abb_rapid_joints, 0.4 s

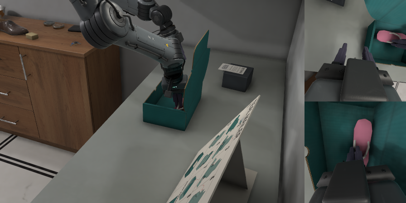R joints 32 13 -80 65 -34 -34 14, 393 24 46, 15 27 -95, 98 6 17, 6. L joints -23 14 -7 107 -13 -55 17, 373 227 136, 43 -8 -90, -18 -98 0, 50. Torso joints 640. Base. Camera 478 -994 670, -16 84 -52, 98 19 0
T_ROB_R: MoveAbsJ [32.3,12.8,-79.7,64.9,-33.6,-34.4,13.6], vmax, fine, tool0;
T_ROB_R: g_MoveTo 5.7;
T_ROB_L: MoveAbsJ [-22.7,13.7,-7.5,106.5,-13.3,-54.8,16.7], vmax, fine, tool0;
T_ROB_L: g_MoveTo 49.8;
Set_torso [640.3];
Set_base [0.0,0.0,0.0];

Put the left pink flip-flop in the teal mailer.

T_ROB_R: MoveAbsJ [32.0,11.8,-80.3,62.1,-31.9,-32.9,12.2], vmax, fine, tool0;
T_ROB_R: g_MoveTo 21.7;
T_ROB_L: MoveAbsJ [-22.7,13.7,-7.4,106.5,-13.4,-54.7,16.7], vmax, fine, tool0;
Set_base [0.1,0.1,0.0];
